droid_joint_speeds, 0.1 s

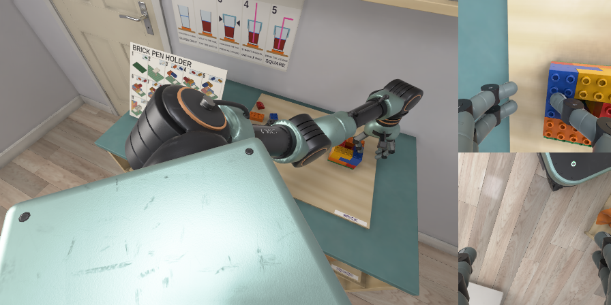R joints -27 19 99 17 -72 -67, 246 -333 653, 0 0 -100, 34 94 0, 126, tips 0 -75 146, 12 74 147, -12 74 147. L joints 49 10 47 15 -90 -51, 671 304 894, 14 -12 -98, -70 69 -18, 36, tips 0 26 145, 12 -27 147, -12 -27 147. Torso joints 748. Base. Head 71 55. Camera 69 65 1499, 19 54 -82, 94 -33 0

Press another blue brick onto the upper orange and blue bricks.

[-0.04, 0.02, 0.02, 0.01, 0.03, 0.01, 0.00, 0.000, 0.000, 0.000, 0.000, 0.000, 0.000, 0.000, 0.000, 0.000, -0.06, 0.02, 0.41, 0.02, -0.32, 0.09, 0.62, 0.000, 0.000, 0.000, 0.000, 0.000, 0.000, 0.000, 0.000, 0.000, 0.001, 0.002, -0.001, -0.01, 0.00, 0.00]
